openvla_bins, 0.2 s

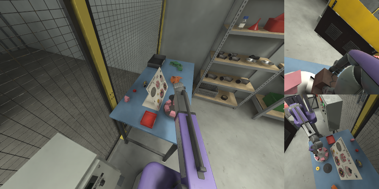R 364 132 849, -2 68 74, 62 59 -52, 24, tips 14 26 122, 24 64 123, 6 65 122, -8 28 67, -16 30 59. Base. Camera 837, 0 -70 -72

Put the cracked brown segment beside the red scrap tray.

114 114 104 137 116 127 26 128 128 128 128 128 128 128 128 128 128 128 128 128 128 128 128 128 128
